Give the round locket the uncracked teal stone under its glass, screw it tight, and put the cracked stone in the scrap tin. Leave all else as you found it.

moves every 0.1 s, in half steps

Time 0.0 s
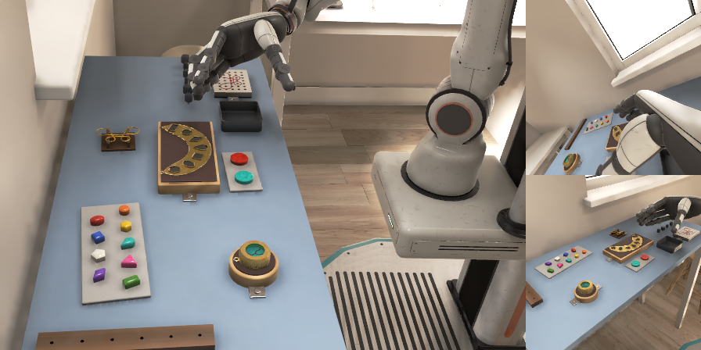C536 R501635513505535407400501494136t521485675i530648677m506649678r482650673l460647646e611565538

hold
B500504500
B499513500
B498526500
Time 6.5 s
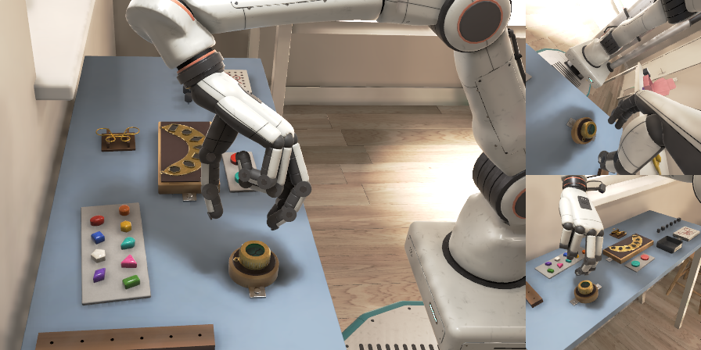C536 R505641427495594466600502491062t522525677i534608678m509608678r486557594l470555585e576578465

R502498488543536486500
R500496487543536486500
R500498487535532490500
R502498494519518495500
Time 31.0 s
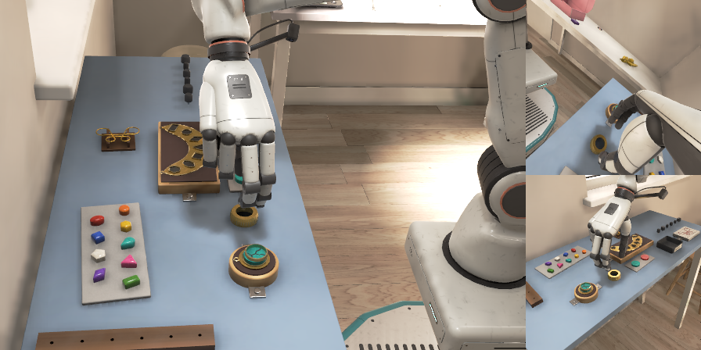C536 R505653460500600500523500403065t521522677i533612679m509604676r486557594l470555585e592570478

Rt500468499i493532499m499457443
Rt500471496i492526496m501474446
Ri493516496m502492463
Rm501499485
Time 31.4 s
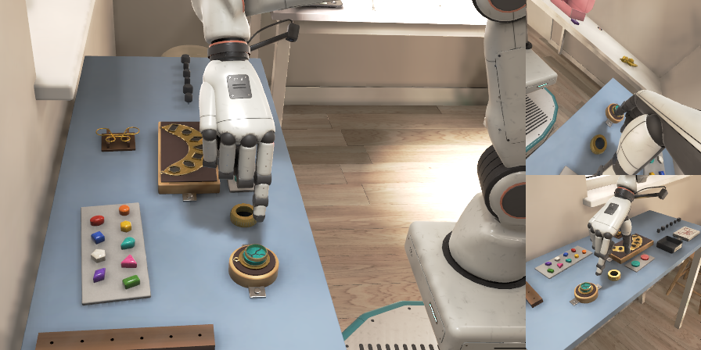C536 R505653460500600500523500403096t521487675i523645678m508563613r486557594l470555585e592570478

Rm500499493
hold
R503498497500504500500t500509502i500491502
R503500481500514500500t500515502i500485502
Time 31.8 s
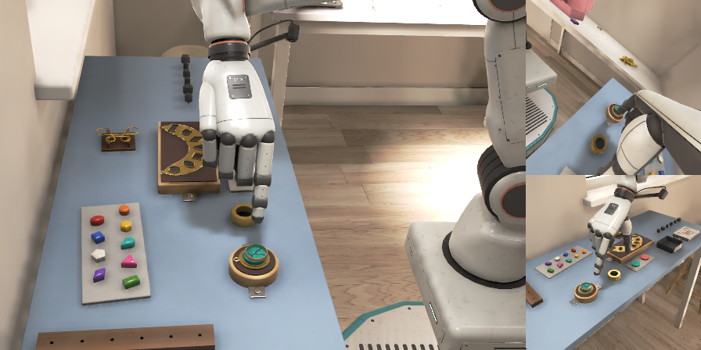C536 R505653460500600500522500402096t521486675i521646677m508562606r486557594l470555585e593570478

R504502467500526500500t500517501i500484501
R505502463499532502500t500512500i500488500
R506500468500534503500t500510500i500489500
R506500471500534503500t500512500i500488500
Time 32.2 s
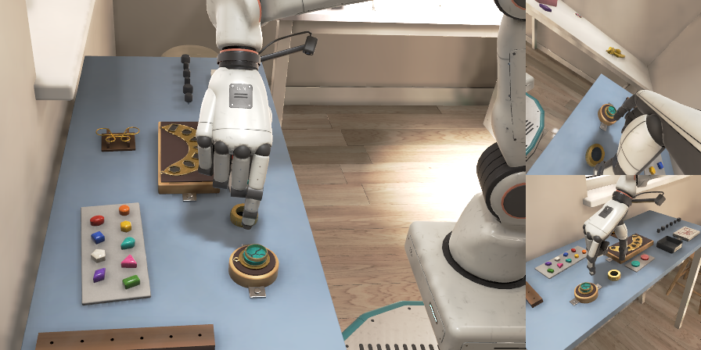C536 R505653453501600500500500400068t521505677i521626678m508562606r486557594l470555585e600567476

R506500471497534503500t500512500i500488500
R506500474497534503500t500510500i500488495
R505500475499534502500t500509496i500488487
R503500474499532502500t500509490i501488480
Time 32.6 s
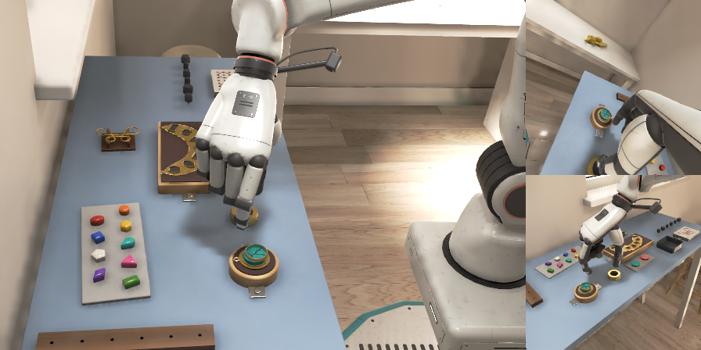C536 R506654447501600500474500403044t521520676i522608672m508562606r486557594l470555585e609566474

R505500473500532503500t501510483i502491485
R506500471500534503500i501497492
R506500468497534503500t501503491i501499498
R506502465497532503500t500503496i500499499m500500499r500500499
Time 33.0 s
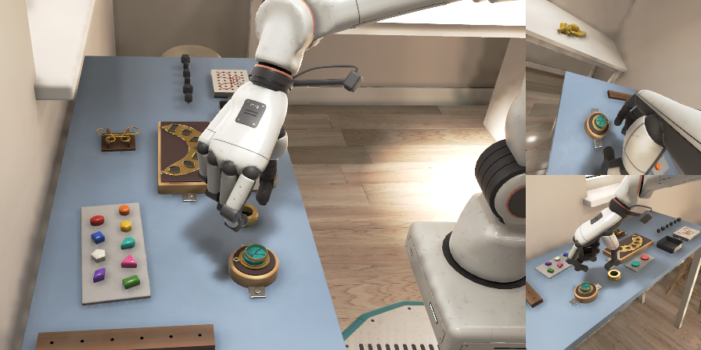C536 R507654440500600499451500413030t523530659i523600656m508562606r486557594l470555585e618565474

R506502465500530503500t501507496i501495498m500500497r500500497l500501498
R504500477500518503500t501503497i500499500m501500500r500500499l500500499
Rt500503500i500496499m500500499r500500499l500500499
Rt500499499i499502501m500500501r500500501l500500501
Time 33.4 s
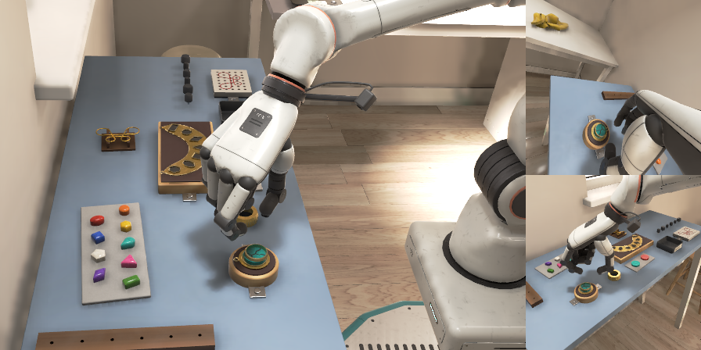C536 R507655435500600500439499420024t523534655i524597656m509562605r486557593l470556584e623565474

R502498501m500500501r500500501
R503500497
R505512481i500501500
R510524466
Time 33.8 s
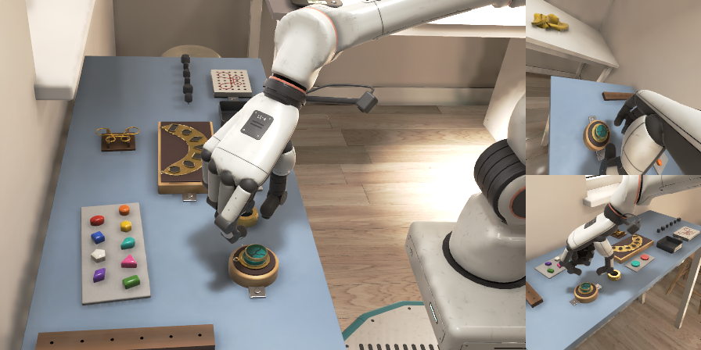C536 R508656433499600499440499420025t523534654i523599656m509562606r486557594l469556584e623565474

R510528469
R508528478
R505524491
R501520498
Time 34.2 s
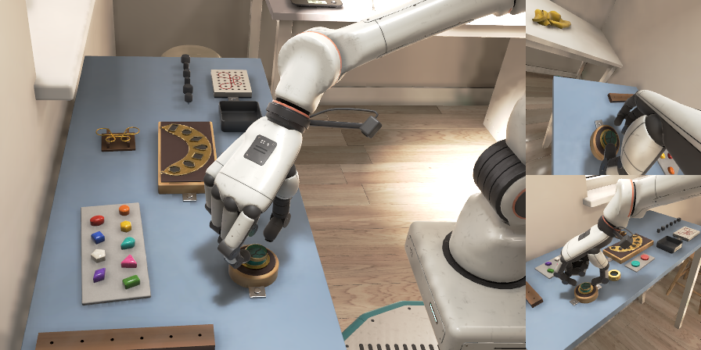C536 R509662428499600500440499420026t523534654i524599656m509562606r486557594l469556584e622565474

R500512503
hold
hold
hold
Rt501504500i500497500
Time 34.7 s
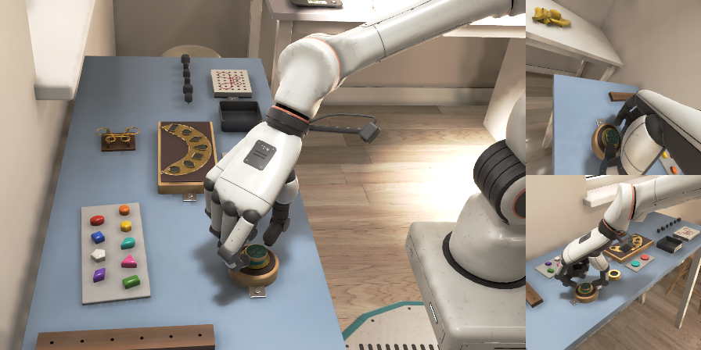C536 R509664428499600499440499420026t523534654i524599656m509562606r486557594l469556584e621565474

R502498501t501506500i500495500
hold
Ri500495500
Rt500502500i500495500
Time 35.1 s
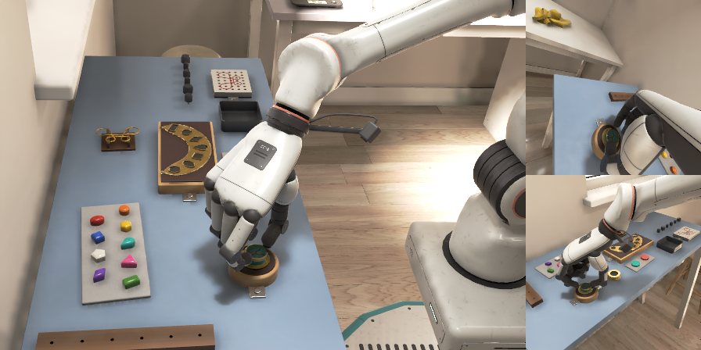C536 R509664428499600499440499420017t524539654i524594656m509562606r486557594l469556584e621565474

Ri501495500
Rt500502500i500495500
Rt500503500i500495500
Rt500499500i500499500
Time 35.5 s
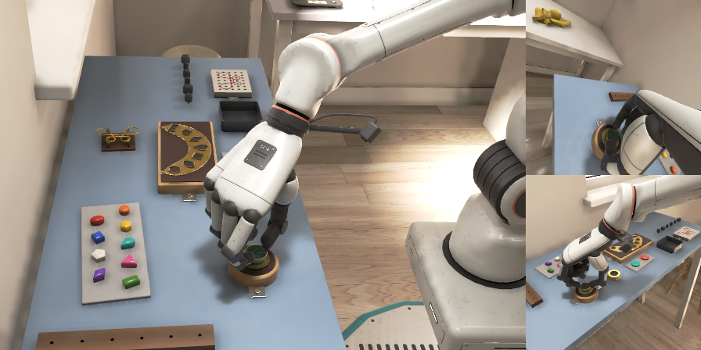C536 R509664428499600499440499420013t524541655i525589657m509562605r486557594l469556584e621565474

Rt500501499i500498499m500500499r500500499l501500499
Rt501503498i501496497m500500496r500500496l501500496
Rt501505498i501495497m500499495
Rm500500495r500500496l501501496
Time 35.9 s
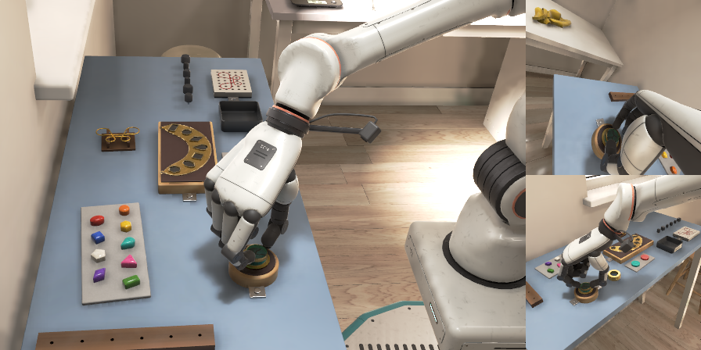C536 R509664428499600499440499420014t525540654i525589656m509561602r486557590l470556581e621565474

R502498501t500507498i501494498m500500495r500500496l501501496
R502496501m500500495r500500496
R502494501m500500496r500501496l500501497
Rm500500496r500501496l500501497
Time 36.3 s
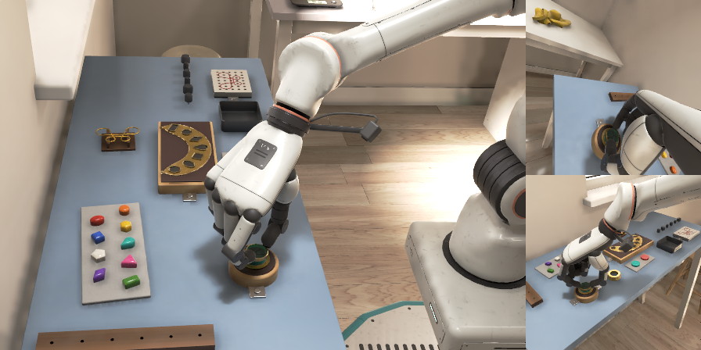C536 R509663428499600499440499420013t524541655i525589656m509561596r486557585l470557577e622565474

R500496500m500500496r499501496l500501497
R500496500m500500496r499501496l500501497
R502494501
R502490501m500502498r500502498l500501498
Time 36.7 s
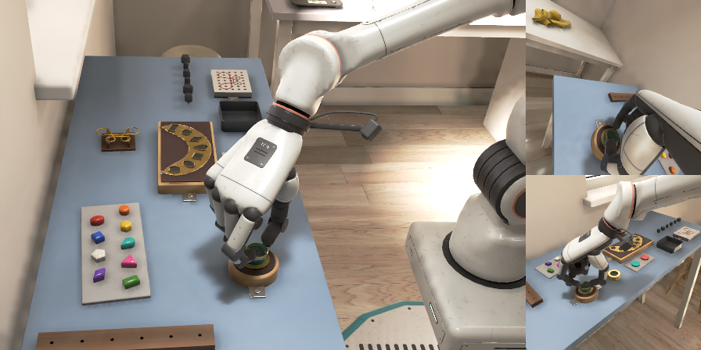C536 R509662428499600499440499420013t524541655i525589656m509561591r486558581l469559573e622565474

R502484501
R502478501
R502474501m500501499r499502499
R500472500
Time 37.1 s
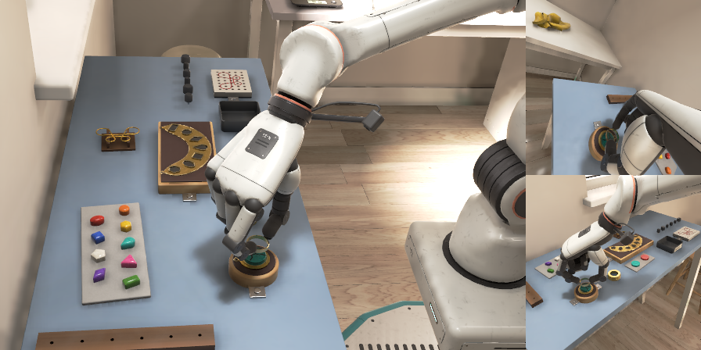C536 R510658428499600499440499420014t524541655i525589656m509564590r486560580l469559572e624565474

R499482502
hold
R502500501
hold
hold
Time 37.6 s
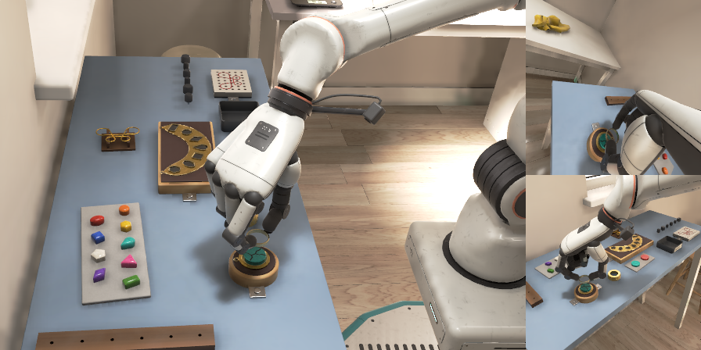C536 R509656428499600499440499420015t524541655i525589656m509564589r485561579l469559572e624565474

hold
R471500497
R440502494
R420504490
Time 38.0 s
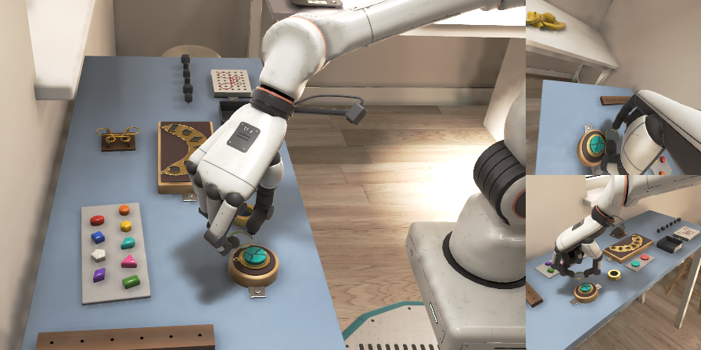C536 R501656427500600500440499420015t524541655i525589656m509564589r485561579l469559572e617565473

R412508489
R420522490
R434538494
R460546498
